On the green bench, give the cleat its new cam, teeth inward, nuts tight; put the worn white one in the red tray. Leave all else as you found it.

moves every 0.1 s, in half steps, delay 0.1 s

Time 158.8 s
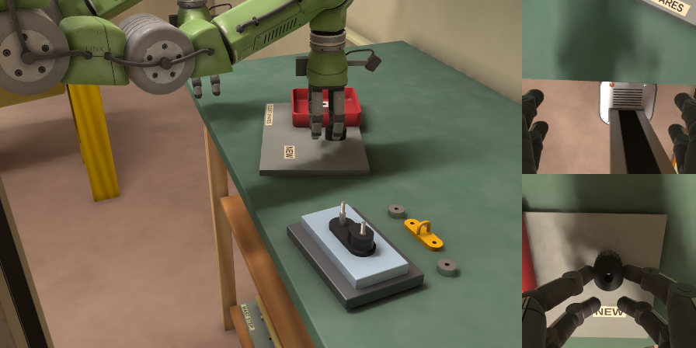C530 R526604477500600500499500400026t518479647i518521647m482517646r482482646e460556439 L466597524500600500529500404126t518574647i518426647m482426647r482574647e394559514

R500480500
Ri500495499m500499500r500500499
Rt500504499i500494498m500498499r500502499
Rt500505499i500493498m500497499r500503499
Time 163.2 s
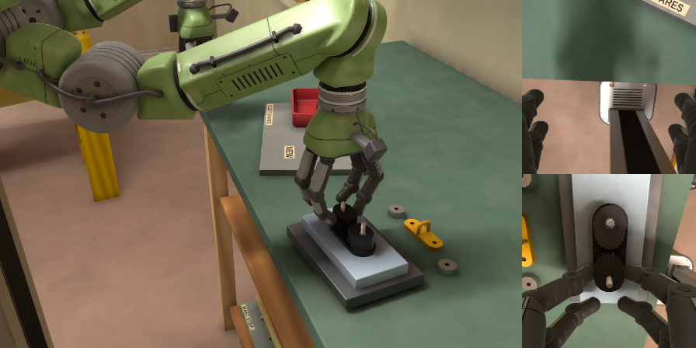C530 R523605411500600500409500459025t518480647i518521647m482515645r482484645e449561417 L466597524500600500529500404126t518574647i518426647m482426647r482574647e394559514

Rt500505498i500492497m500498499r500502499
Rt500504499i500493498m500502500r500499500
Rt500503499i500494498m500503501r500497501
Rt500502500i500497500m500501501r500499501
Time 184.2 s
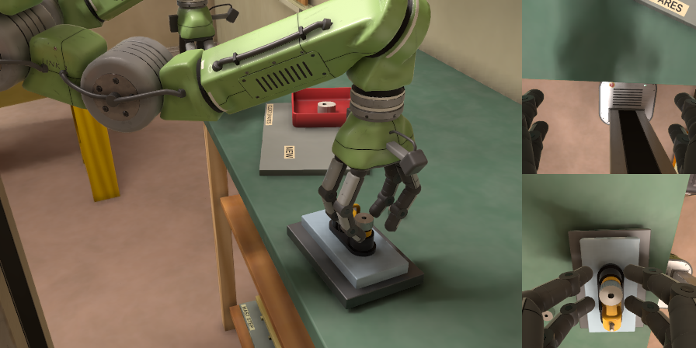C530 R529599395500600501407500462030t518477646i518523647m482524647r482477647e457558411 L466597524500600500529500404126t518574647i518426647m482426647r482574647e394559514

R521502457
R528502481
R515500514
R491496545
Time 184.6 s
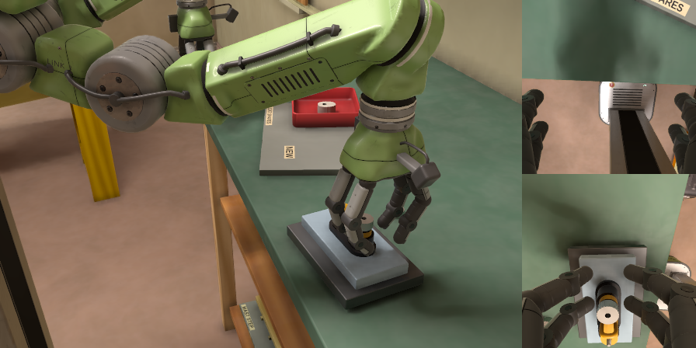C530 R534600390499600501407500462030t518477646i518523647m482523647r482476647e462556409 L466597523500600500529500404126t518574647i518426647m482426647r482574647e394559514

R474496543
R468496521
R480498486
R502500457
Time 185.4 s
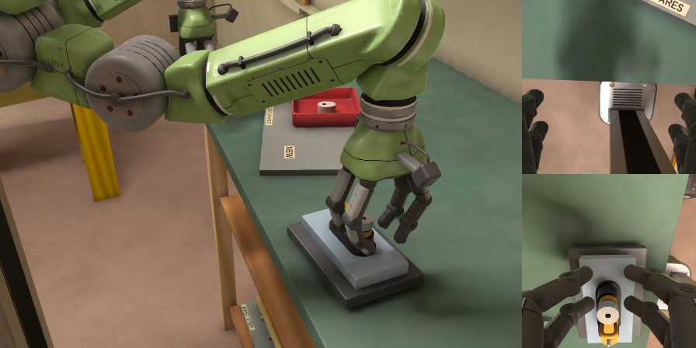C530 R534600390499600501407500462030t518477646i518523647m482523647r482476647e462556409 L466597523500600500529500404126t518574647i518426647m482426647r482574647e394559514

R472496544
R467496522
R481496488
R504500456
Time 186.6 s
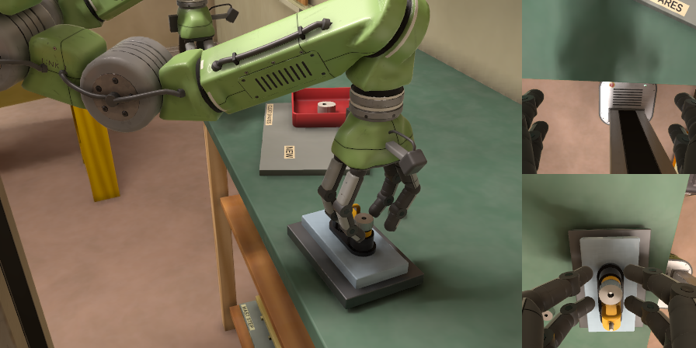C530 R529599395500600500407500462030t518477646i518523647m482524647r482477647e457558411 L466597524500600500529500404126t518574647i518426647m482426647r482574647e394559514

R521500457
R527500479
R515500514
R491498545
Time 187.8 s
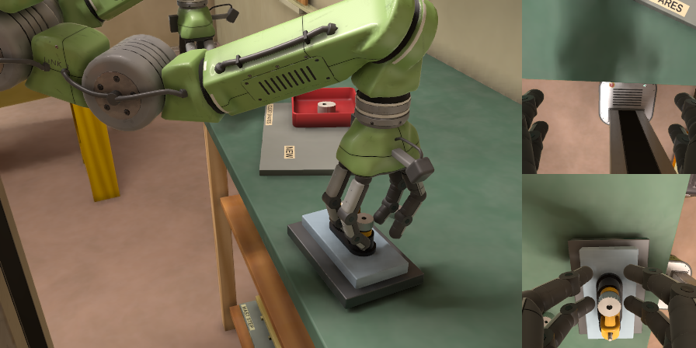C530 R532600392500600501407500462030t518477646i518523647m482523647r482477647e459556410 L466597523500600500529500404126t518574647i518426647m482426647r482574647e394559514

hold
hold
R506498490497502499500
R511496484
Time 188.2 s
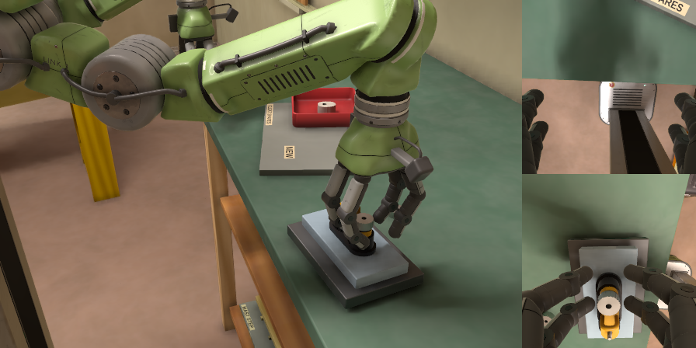C530 R532600392500600501407500462030t518477646i518523647m482523647r482477647e460557410 L466597524500600500529500404126t518574647i518426647m482426647r482574647e394559514

R503496512
R488498542
R474498531
R472498503
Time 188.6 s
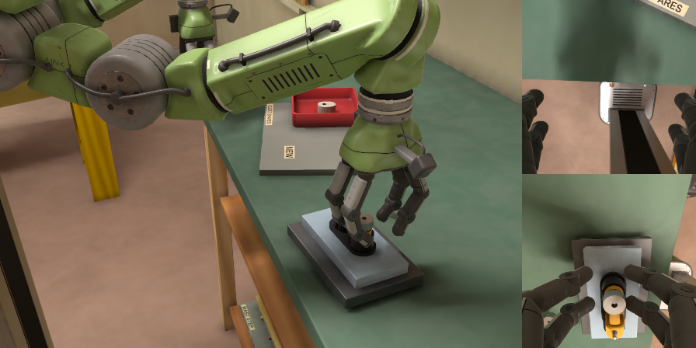C530 R532600395500600500407500463030t518477646i518523647m482524647r482477647e458557412 L466597523500600500529500404126t518574647i518426647m482426647r482574647e394559514

R490498471
R512498453
R525500467
R526500496
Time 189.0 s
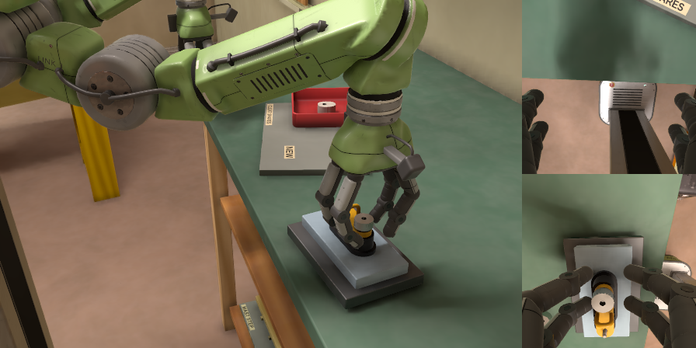C530 R531599389500600500407500463030t518477646i518523647m482523647r482475647e460556409 L466597524500600500529500404126t518574647i518426647m482426647r482574647e394559514

R507500531
R483496550
R467496535
R470496504
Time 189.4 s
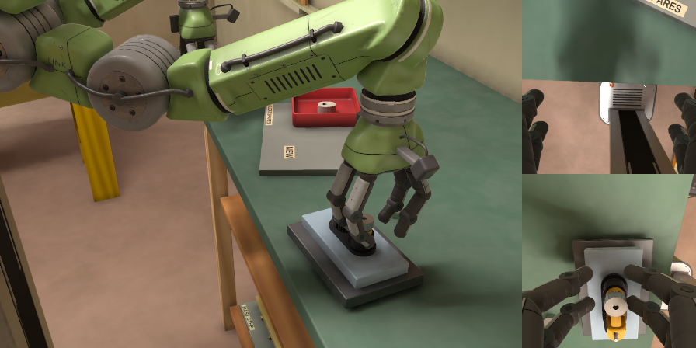C530 R532600395500600500407500463030t518477646i518523647m482524647r482477647e458557412 L466597523500600500529500404126t518574647i518426647m482426647r482574647e394559513

R489498469
R513500451
R527502468
R526500496
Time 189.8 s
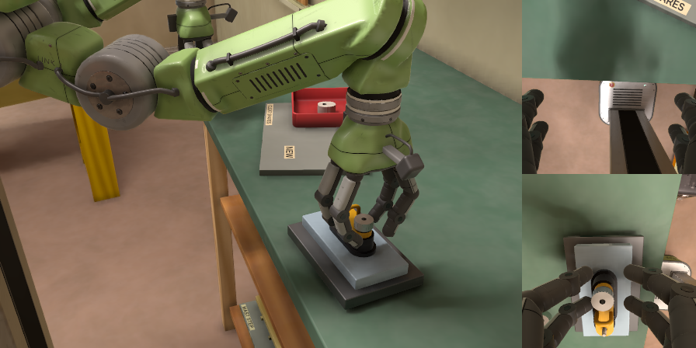C530 R531599389500600500407500463030t518477646i518523647m482523647r482476647e460556409 L466597524500600500529500404126t518574647i518426647m482426647r482574647e394559514

R504498530
R483496550
R468496537
R470496504
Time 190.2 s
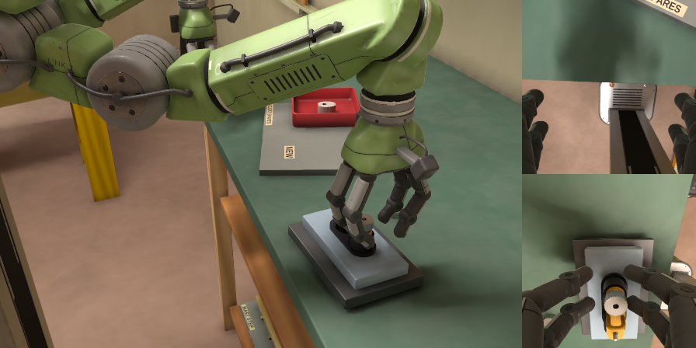C530 R532600395500600500407500463030t518477646i518523647m482524647r482477647e458557412 L466597523500600500529500404126t518574647i518426647m482426647r482574647e393559513

R489500469
R513502451
R527500468
R526500496
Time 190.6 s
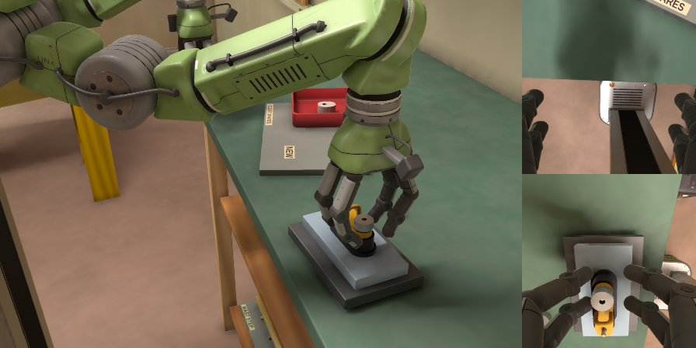C530 R531600389500600500407500463030t518477646i518523647m482523647r482476647e460556409 L466597524500600500529500404126t518574647i518426647m482426647r482574647e394559514

R505500532
R483496550
R467496535
R470496504
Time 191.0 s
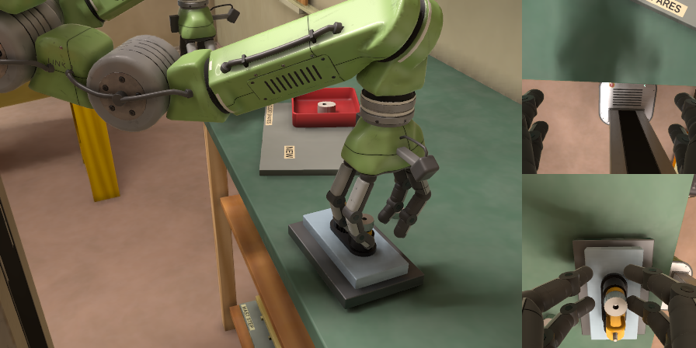C530 R530600395500600499407500463030t518477646i518523647m482524647r482477647e458557412 L466597524500600500529500404126t518574647i518426647m482426647r482574647e394559513

R491498468
R513500451
R526502469
R525500499
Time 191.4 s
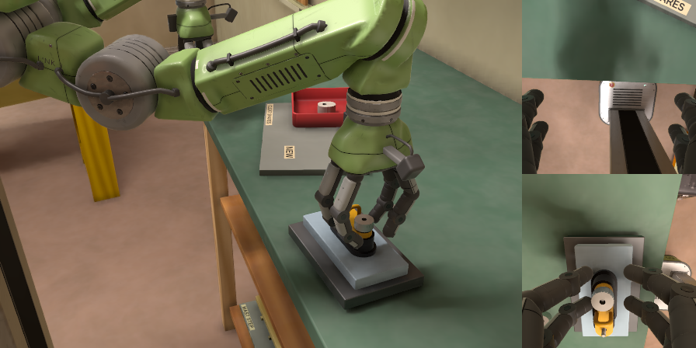C530 R531600389500600500407500463030t518477646i518523647m482523647r482476647e460556409 L466597524500600500529500404126t518574647i518426647m482426647r482574647e394559514

R507498531
R482496548
R467496535
R470496504
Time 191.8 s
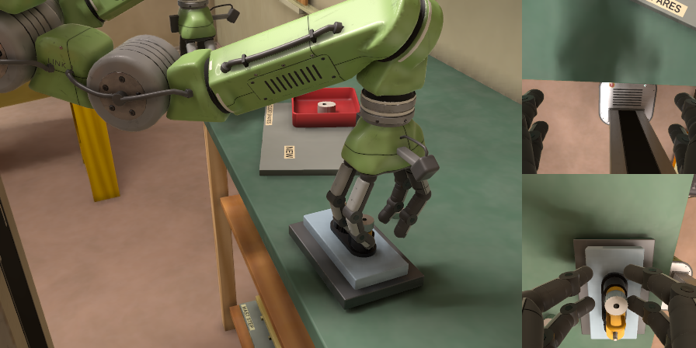C530 R531600395500600500407500463030t518477646i518523647m482524647r482477647e458557412 L466597523500600500529500404126t518574647i518426647m482426647r482574647e394559513

R492498470
R513500451
R526502469
R526502496
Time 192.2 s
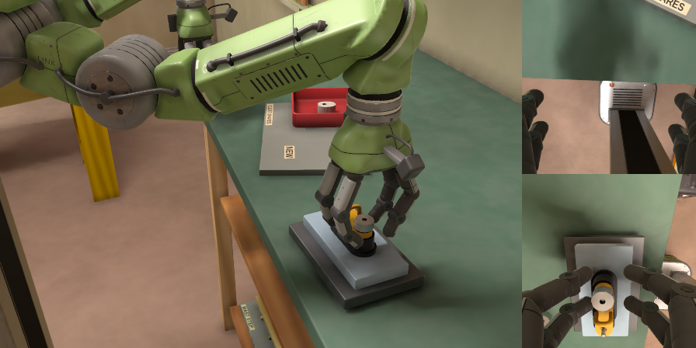C530 R531600389500600500407500463030t518477646i518523647m482523647r482475647e460556409 L466597524500600500529500404126t518574647i518426647m482426647r482574647e394559514

R505498532
R483496550
R477496532
R482496501
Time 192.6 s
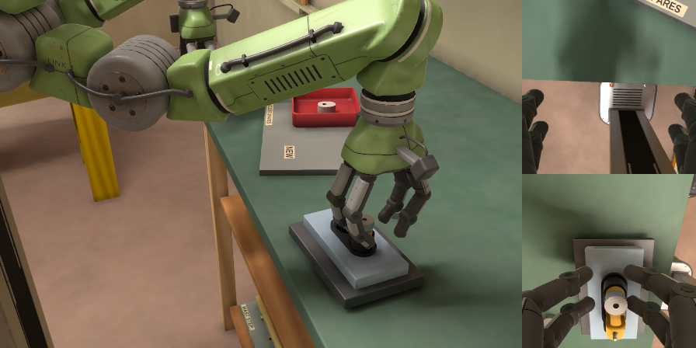C530 R532600395500600500407500463030t518477646i518523647m482524647r482477647e458557412 L466597523500600500529500404126t518574647i518426647m482426647r482574647e394559513

R495498484
R502500480
R504500486
hold
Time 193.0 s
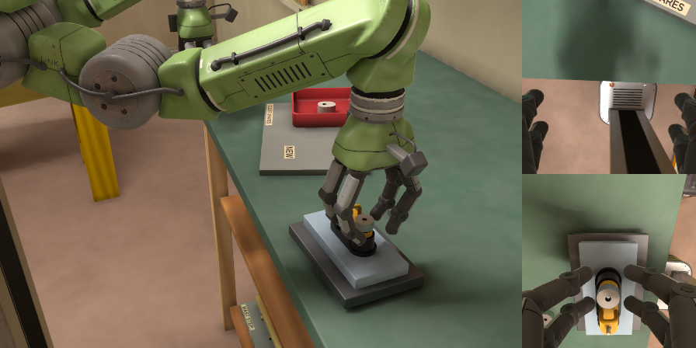C530 R531600392500600500407500463030t518477646i518523647m482523647r482477647e459557411 L466597524500600500529500404126t518574647i518426647m482426647r482574647e394559514

hold
hold
hold
hold
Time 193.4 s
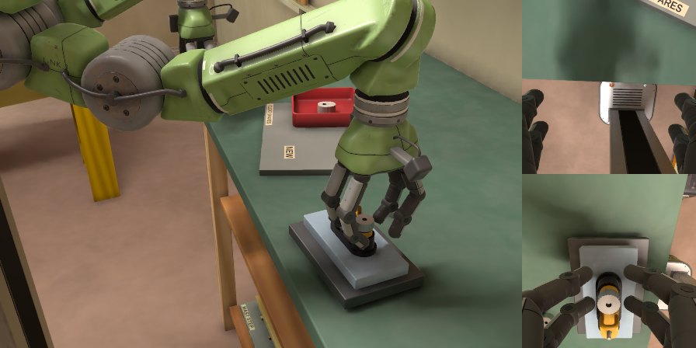C530 R531600392500600500407500463030t518477646i518523647m482523647r482477647e459557411 L466597524500600500529500404126t518574647i518426647m482426647r482574647e394559513

R508500486502502499500
R514502480502504499500
R503500510
R489500541
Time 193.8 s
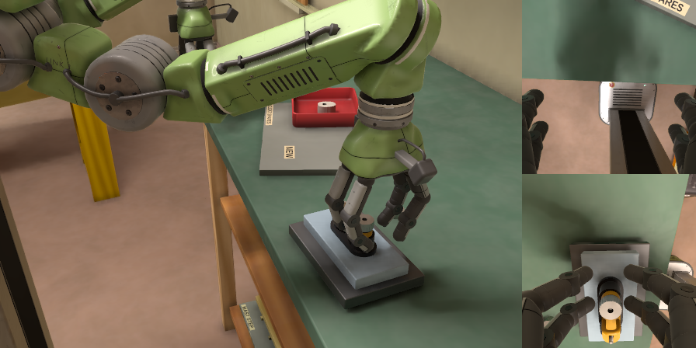C530 R533600390500600501406500465030t518477646i518523647m482523647r482477647e460557410 L466597524500600500529500404126t518574647i518426647m482426647r482574647e394559514

R475498533
R473496505
R489496469500502500500
R511498452
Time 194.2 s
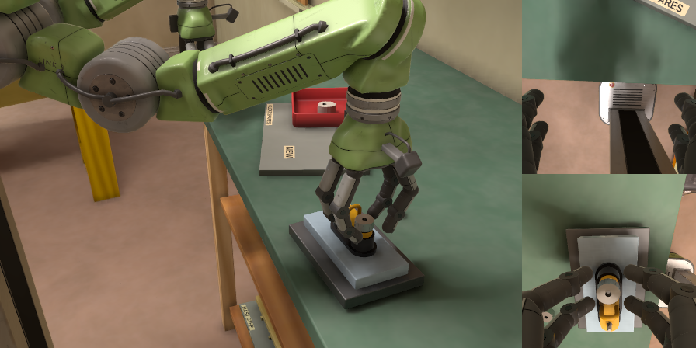C530 R529600393501600500406501465030t518477646i518523647m482523647r482476647e457557411 L466597524500600500529500404126t518574647i518426647m482426647r482574647e394559514

R525500467
R526502496
R507498531
R483496550
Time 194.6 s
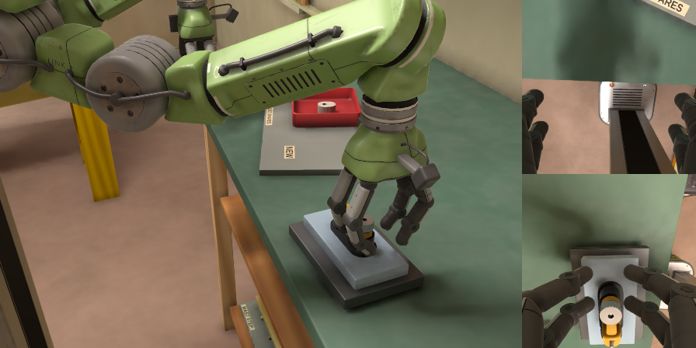C530 R534600390500600501406500466030t518477646i518523647m482523647r482476647e461557410 L466597523500600500529500404126t518574647i518426647m482426647r482574647e394559514

R470496536
R470496504
R489498469
R511500452
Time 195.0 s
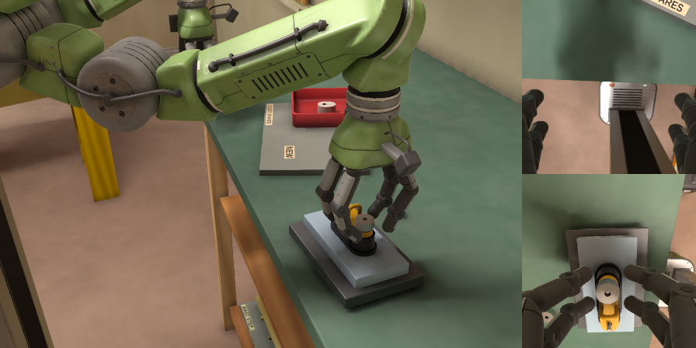C530 R529600394501600500406501466030t518477646i518523647m482523647r482477647e457557411 L466597524500600500529500404126t518574647i518426647m482426647r482574647e394559514

R526502466
R526502496
R507498531
R483496550
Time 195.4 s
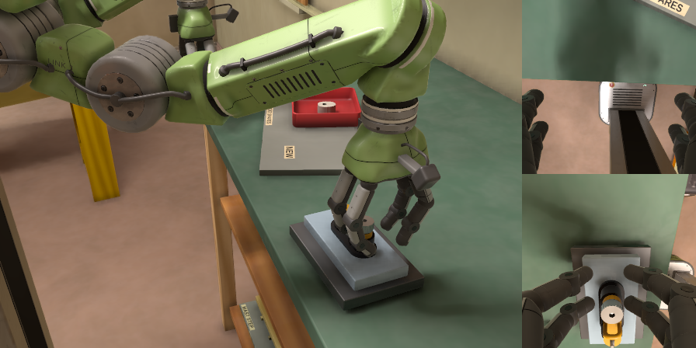C530 R534600389500600501406500466030t518477646i518523647m482524647r482476647e461557410 L466597523500600500529500404126t518574647i518426647m482426647r482574647e394559514

R470496536
R470496504
R489498469
R511500452
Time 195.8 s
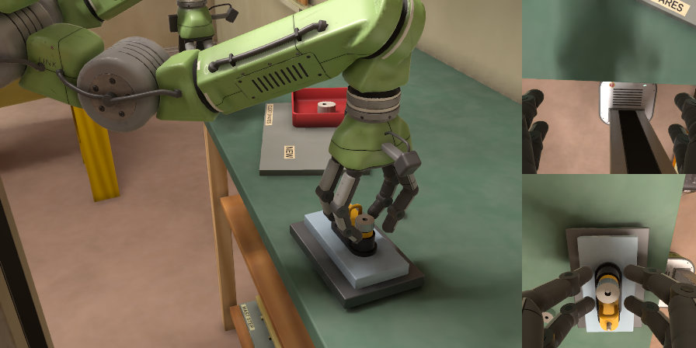C530 R529600393501600500406501465030t518477646i518523647m482523647r482476647e457558411 L465597524500600500529500404126t518574647i518426647m482426647r482574647e394559514

R526502466
R526502496
R507498531
R483496550
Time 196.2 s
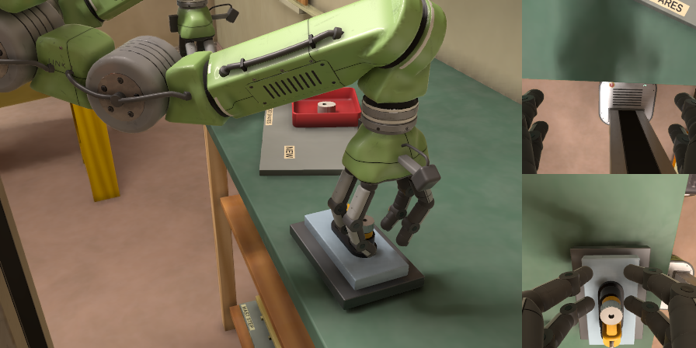C530 R534601390500600501406500466030t518477646i518523647m482524647r482476647e461557410 L466597523500600500529500404126t518574647i518426647m482426647r482574647e394559514

R467496535
R469496507
R489498469
R513500451
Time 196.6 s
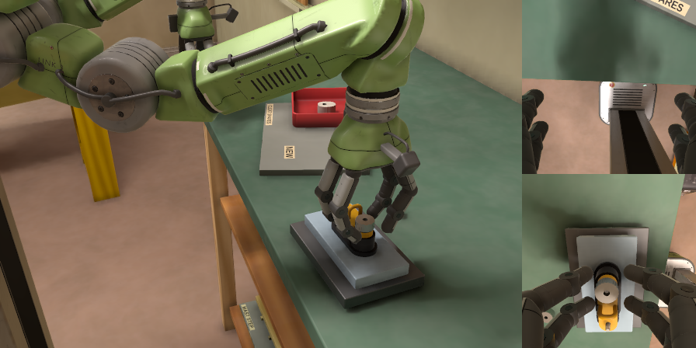C530 R529600394501600500406501465030t518477646i518523647m482523647r482477647e457558411 L466597524500600500529500404126t518574647i518426647m482426647r482574647e394559514

R526500466
R526500496
R507498531
R483498550
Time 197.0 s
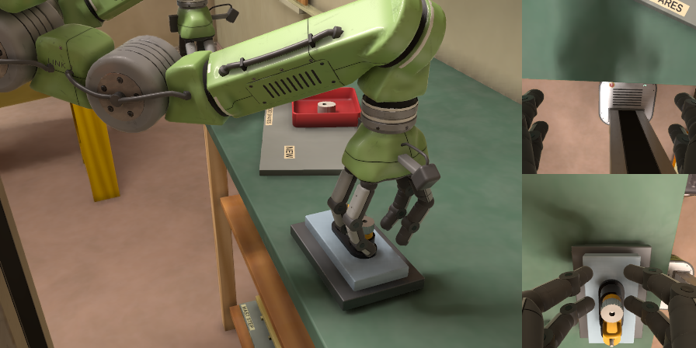C530 R534600389500600500406500466030t518477646i518523647m482524647r482476647e461557410 L466597523500600500529500404126t518574647i518426647m482426647r482574647e394559514

R470496536
R470496504
R489498469
R513500451
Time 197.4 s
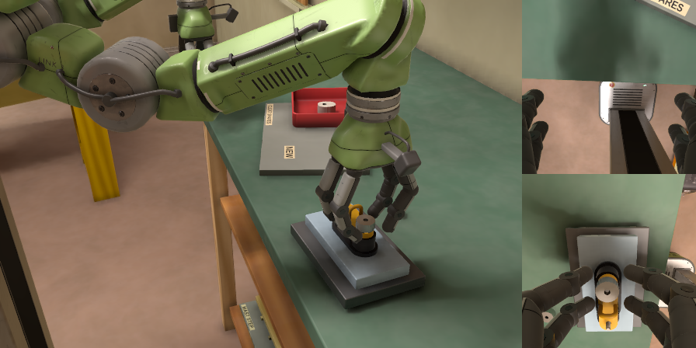C530 R529600394501600500406501466030t518477646i518523647m482523647r482477647e457558411 L466597524500600500529500404126t518574647i518426647m482426647r482574647e394559514

R526502466
R526502496
R507498531
R483496550
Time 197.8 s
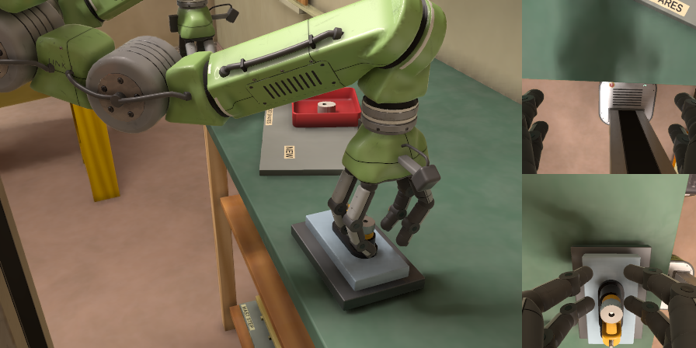C530 R534601389500600501406500466030t518477646i518523647m482524647r482476647e461557410 L466597523500600500529500404126t518574647i518426647m482426647r482574647e394559514

R475494533
R483494503
R495498484
R503500482
